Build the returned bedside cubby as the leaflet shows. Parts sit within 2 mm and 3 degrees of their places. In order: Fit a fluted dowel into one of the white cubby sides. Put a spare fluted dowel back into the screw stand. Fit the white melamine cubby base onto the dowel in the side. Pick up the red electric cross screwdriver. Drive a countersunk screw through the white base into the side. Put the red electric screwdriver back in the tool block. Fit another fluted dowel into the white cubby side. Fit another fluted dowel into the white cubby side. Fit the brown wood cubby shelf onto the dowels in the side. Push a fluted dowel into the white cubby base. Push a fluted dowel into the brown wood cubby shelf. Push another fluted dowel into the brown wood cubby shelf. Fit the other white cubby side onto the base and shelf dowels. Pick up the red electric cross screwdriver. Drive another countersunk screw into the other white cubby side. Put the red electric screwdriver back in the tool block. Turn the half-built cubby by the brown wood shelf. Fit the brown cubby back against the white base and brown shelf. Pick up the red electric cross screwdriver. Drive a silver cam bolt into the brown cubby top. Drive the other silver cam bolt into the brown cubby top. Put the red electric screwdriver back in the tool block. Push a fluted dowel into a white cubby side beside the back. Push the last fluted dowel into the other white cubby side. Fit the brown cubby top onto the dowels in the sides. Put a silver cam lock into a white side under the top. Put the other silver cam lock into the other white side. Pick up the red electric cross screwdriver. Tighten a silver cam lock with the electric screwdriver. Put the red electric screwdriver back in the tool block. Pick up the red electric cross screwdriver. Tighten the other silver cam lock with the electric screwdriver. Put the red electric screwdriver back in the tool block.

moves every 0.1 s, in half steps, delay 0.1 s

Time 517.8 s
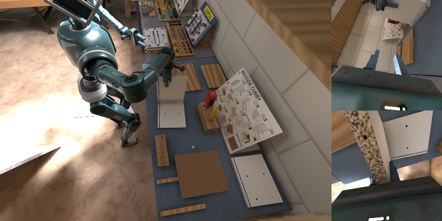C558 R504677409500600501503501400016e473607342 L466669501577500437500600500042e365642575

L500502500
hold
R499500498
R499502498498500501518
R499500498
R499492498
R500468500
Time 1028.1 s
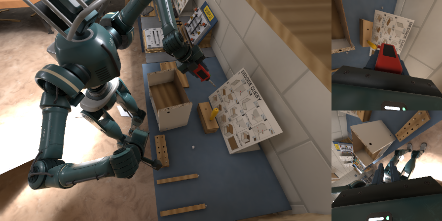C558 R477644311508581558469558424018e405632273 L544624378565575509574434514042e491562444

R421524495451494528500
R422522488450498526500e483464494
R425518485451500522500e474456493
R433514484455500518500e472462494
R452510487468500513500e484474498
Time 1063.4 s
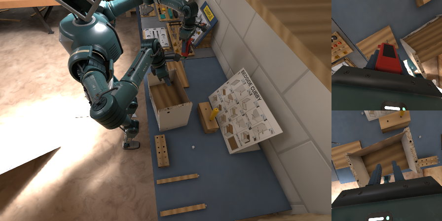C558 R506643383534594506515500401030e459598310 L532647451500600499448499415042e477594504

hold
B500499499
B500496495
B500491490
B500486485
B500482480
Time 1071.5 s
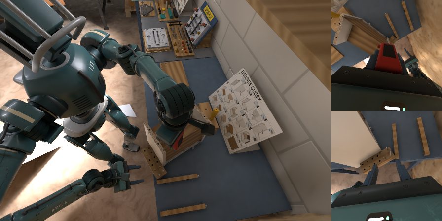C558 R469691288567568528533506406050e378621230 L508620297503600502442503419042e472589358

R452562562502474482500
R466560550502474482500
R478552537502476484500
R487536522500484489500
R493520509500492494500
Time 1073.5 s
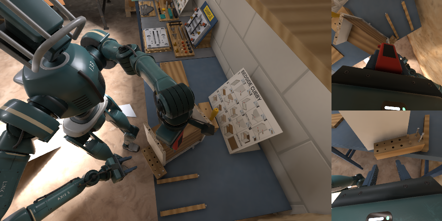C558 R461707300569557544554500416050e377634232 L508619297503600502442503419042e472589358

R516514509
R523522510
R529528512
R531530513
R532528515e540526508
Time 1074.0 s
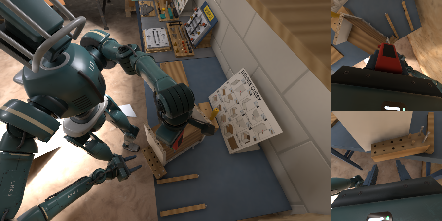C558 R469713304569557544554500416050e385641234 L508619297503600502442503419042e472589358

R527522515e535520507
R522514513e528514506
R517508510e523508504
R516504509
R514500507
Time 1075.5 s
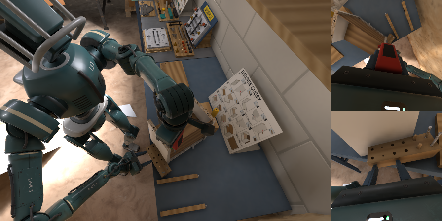C558 R479716310570557543553500415050e399646237 L508619297503600502442503419042e472589358

hold
hold
hold
R501496502 L501496504498498501500
R497492499 L504496509497494499500
R489486494 L510492520495484498500
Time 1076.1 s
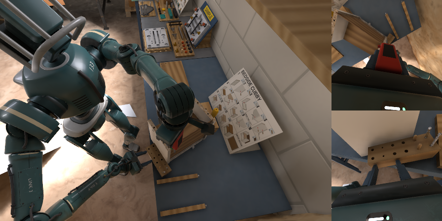C558 R479715310570557544553500415050e399646237 L508619297504600501443503418042e475588361

R478478487 L513488532490474497500
R469468482 L517484543487466494500
R466460479 L520482550484460493500
R468450480499500503500 L521482554483458494500
R475436480498500505500 L521482554483456494500
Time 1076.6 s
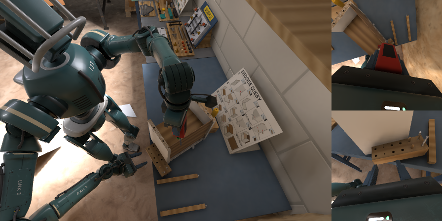C558 R471704305569558543553500415050e390637233 L514615310512599490476493403042e489584383

R486418482496500506500 L524486555484456493500e525484580
R493406481495500509500e478422489 L524490555484456493500e518486579
R494410481494500511500e474434495 L522496549487460494500
R494416481493500514500 L520498546487464494500
R496420474488500518500e477446501 L520498544487464494500
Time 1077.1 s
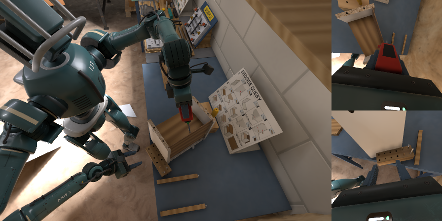C558 R469683300564566540553500415050e384617230 L519614322522596483509481402042e494581403

R493426466484500524500e477460503 L520498544487466494500
R489430461483500528500e481466501 L520498544489466494500
R486424449479500534500e494464502 L521498548487462494500
R483418440476500542500 L523500553484458493500
R480416439474500543500 L525500557484458493500
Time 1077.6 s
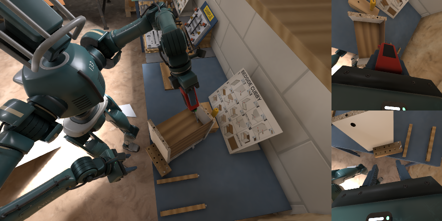C558 R465663288542587526553500415050e381607231 L525614335535592481541467415042e495581418

R482420443475500540500 L525498557484456493500
R485434452479500534500 L525498557484456491500
R490452465484500526500 L525500557484456491500
R494472479491500514500e516474509 L526500559484456493500
R498488490496500506500 L524498559484456493500
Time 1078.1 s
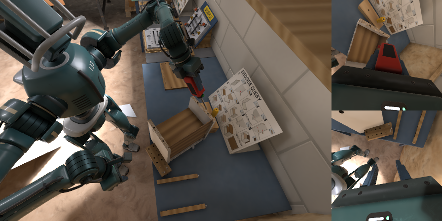C558 R461648277517598511554500416050e387597233 L533614351549586485568452444042e493582432

R499496496 L523500558484456493500
L523504558486456493500
L524512559486456491500e490506539
L524520559484456491500e490510539
L524528559484456493500e493516535
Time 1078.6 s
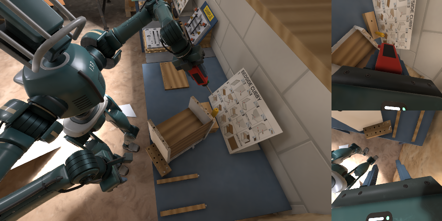C558 R461647277517598511554500416050e387596233 L540618369560580496579440487042e491585443

L523534558485458495500
L524536551487462499500
L529536545489468504500
L532538532491478516500
L538538519493488524500
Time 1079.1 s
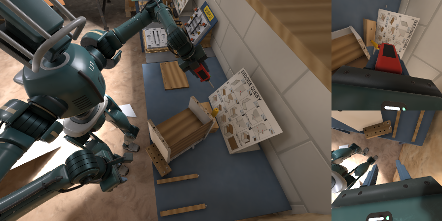C558 R461647277517598511554500416050e387596233 L547627380556583505581444516042e491591448

L540536510493496531500
L541536505494500535500
L541538505495500536500
L539542506494500535500
L539550506495500532500
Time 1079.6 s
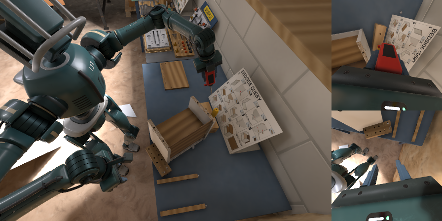C558 R461647277517598511554500416050e387596233 L558639382526596501594474520042e496596440

L537558507495500530500
L535566507495500526500
L531570507496500523500
L524564506498500516500
L516554502499500509500
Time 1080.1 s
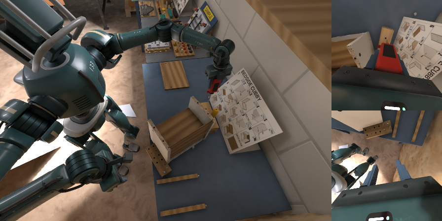C558 R461647277517598511554500416050e387596233 L567659384502600497598499521042e502606427

L507538501500500504500
L500522500
L500508500
L500502500
hold
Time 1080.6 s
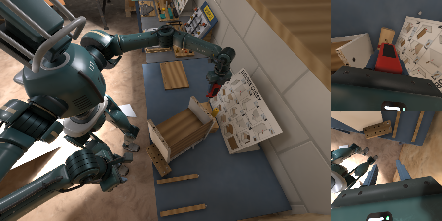C558 R461647277517598511554500416050e387596233 L567664384500600496598501521042e503609425

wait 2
L499498498
L499498496
L499502492
L498504490
L498506490
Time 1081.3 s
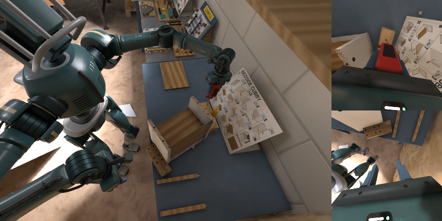C558 R461647277517598511554500416050e387596233 L567664383500600496598501521042e503609425

L497510493
L498516494
L499520498
L499520498
L500516500
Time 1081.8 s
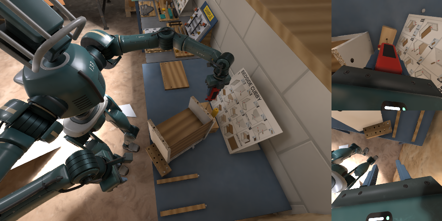C558 R461647277517598511554500416050e387596233 L567669381500600496598501521042e503612424

L500508500
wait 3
L500498500
hold
L500506500
L498516501
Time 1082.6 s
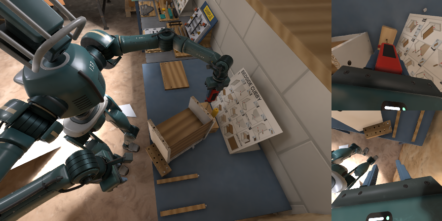C558 R461647277517598511554500416050e387596233 L567671381500600496598501521042e503613424

L500532500
L500546500
L499550498
L500542500499500498500
L500526500
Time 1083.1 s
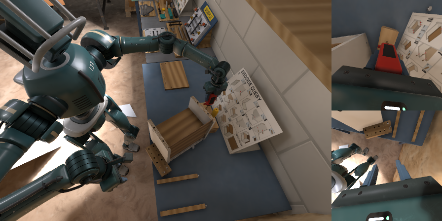C558 R461647277517598511554500416050e387596233 L567683381500600496598501520042e503618424

L500514500500500500528
hold
hold
hold
hold
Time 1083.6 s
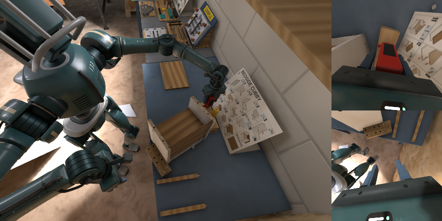C558 R461647277517598511554500416050e387596233 L567685381500600496598501520070e504619423

hold
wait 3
L500492500
L500480500
L499454503e499472507
L499430503e497460508
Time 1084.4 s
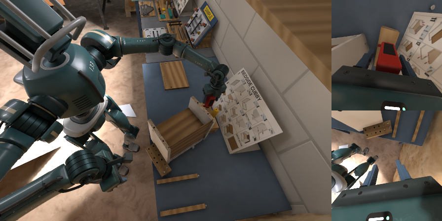C558 R461647277517598511554500416050e387596233 L567681381500600496598501520070e503616424

L499414503
L497412503
L499422503
L499440503
L500464500
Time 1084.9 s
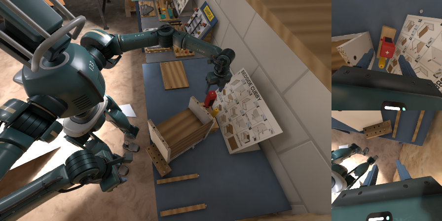C558 R461647277517598511554500416050e387596233 L566660382500600496598500521070e503606425

L500486500
hold
hold
B496501500
B486502500
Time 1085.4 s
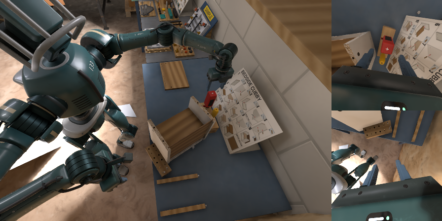C558 R461647277516598511554500416050e387596233 L566657383500600497598501520070e502606425

B471503500
B457504500
B447505500
B442506500
B442507500
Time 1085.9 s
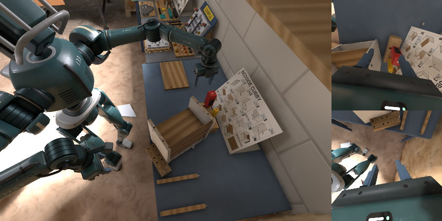C558 R437647289517598511554500416050e366596244 L542657395500600497598501520070e481606435

B448506500
B457505500
B470503500
B485502500
hold
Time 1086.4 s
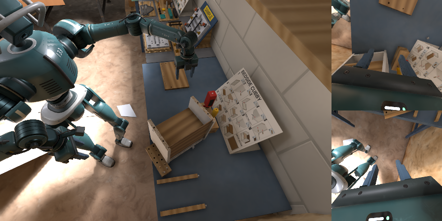C558 R421647298517598511554500416050e348596254 L526656403501600496598500521070e463606445

hold
hold
hold
hold
hold
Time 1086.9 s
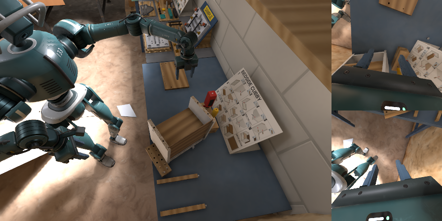C558 R422647297517598511554500416050e348596253 L527657403500600497598500520070e464606445

L500502500500500500470
L497502499498498501500
L496504495494494502500
L490512487485488506500
L483520479477480511500
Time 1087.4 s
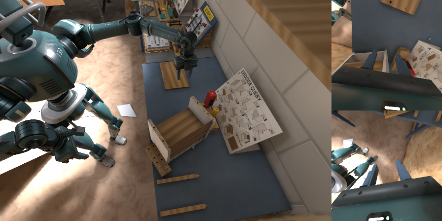C558 R422647297517598511554500416050e348596253 L526658401499600491597504525042e463607446

L474526474467472515500
L471528466462466517500
L471530466460464518500
L471532464458462519500
L471530464458462519500
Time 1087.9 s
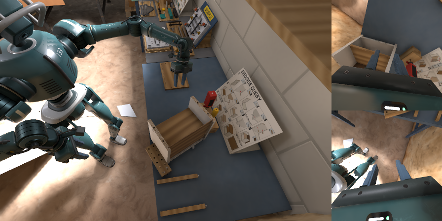C558 R422647297517598511554500416050e348596253 L519666393492590456583531548040e461616459

L473528465458464519500
L474528467458464519500
L474528467458464519500
L477528468457462517500
L477528468459462516500
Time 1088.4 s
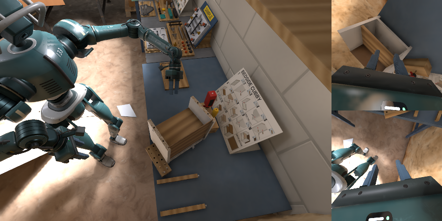C558 R422647297517598511554500416050e348596253 L511674382502562422553566553040e454628473

L477528470460464518500
L477526470458464519500
L477528470457464517500
L479526474459464516500
L479528474458464519500
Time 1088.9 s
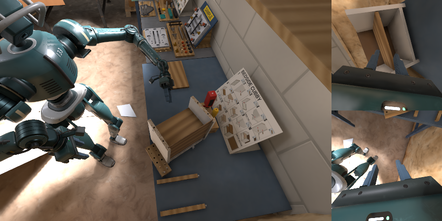C558 R422647297517598511554500416050e348596253 L505681374523530408524590536040e445642480

L480528471458464519500
L481528473460464518500
L481528473462464517500
L488524475467470513500
L498520473474476510500
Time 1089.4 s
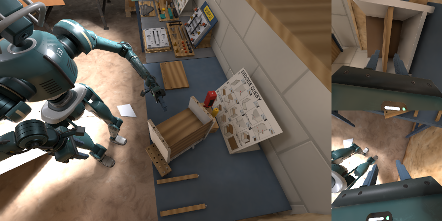C558 R422647297517598511554500416050e348596253 L501687368547506412503600508040e428671473

L509514468483484507500
L513506467493492503500
L512502476
L507500486
hold
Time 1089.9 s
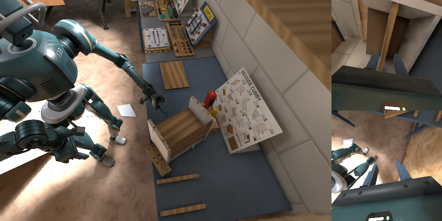C558 R422647297517598511554500416050e348596253 L504689361554501416500600501040e425678464

hold
hold
L503500497498500501500
L506498493
L513496489
L519496484498500501500
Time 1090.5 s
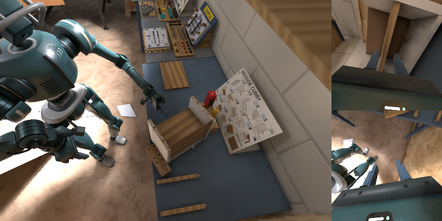C558 R422647297517598511554500416050e348596253 L506689360554500416500600500040e426678462

L526496473
L529498465
L531498458
L531498453
L530498451
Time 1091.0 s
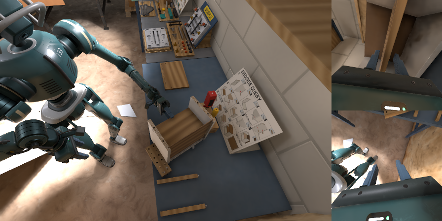C558 R422647297517598511554500416050e348596253 L513688350554499416499600499040e433678451

L532500451
L530500451
L526500457
L520500470
L512500482
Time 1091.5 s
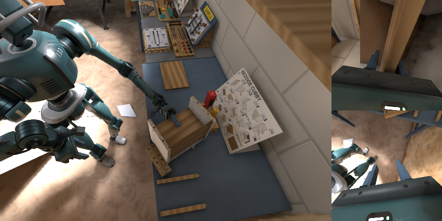C558 R422647297517598511554500416050e348596253 L521688338554500416499600499040e439675437

hold
L501500497
hold
L501500497500500500460
hold
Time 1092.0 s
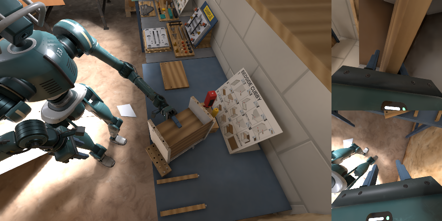C558 R422647297517598511554500416050e348596253 L521688338554500416499600499032e439675436

hold
hold
hold
hold
hold
hold
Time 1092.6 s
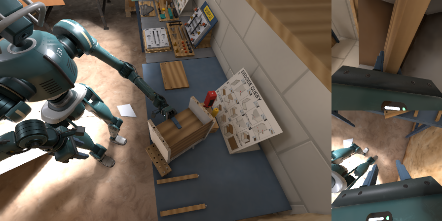C558 R422647297517598511554500416050e348596253 L521688338554500416499600499016e439675436

L501496497
L501492497
L501482497498500501500
L501468497
L499452498
L500438500
L497432497
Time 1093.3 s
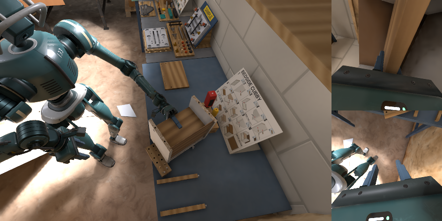C558 R423647297516598511554500416050e348596253 L521682338554503416497600501016e443671441

L497430497
L497440497
L499452498
L497468499
hold
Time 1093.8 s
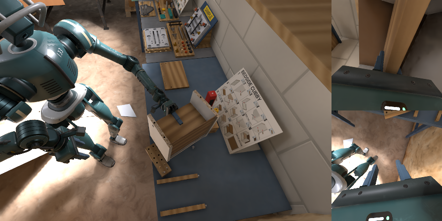C558 R423647297516598511554500416050e348596253 L521675338554502416497600501016e446667444

hold
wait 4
L497482499
L497478499
L497476499494500496500
hold
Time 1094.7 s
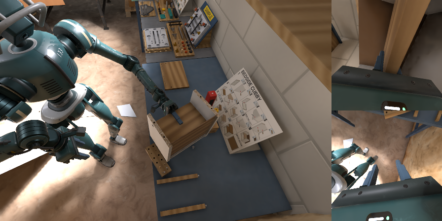C558 R423647297516598511554500416050e348596253 L521673337554502416498600500016e447666444

hold
hold
L497486503
L495484509494498496500
L488484520494494496500
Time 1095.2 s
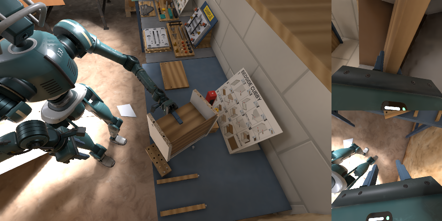C558 R423647297516598511554500416050e348596253 L521673338555501416498600500016e446667444

L480486532497490497500
L473486545497486497500
L468482554494484496500
L468482556494480496500
L470484555496476495500
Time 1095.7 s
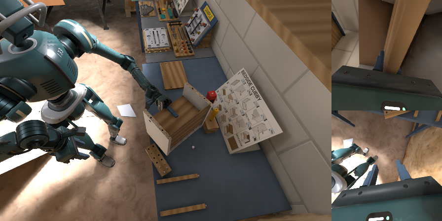C558 R423647297516598511554500416050e348596253 L515673351567502426497600500016e436674454

L473486552495472493500
L477486546495468493500
L480488542493468494500
L480488540495468493500
L478488543498466494500
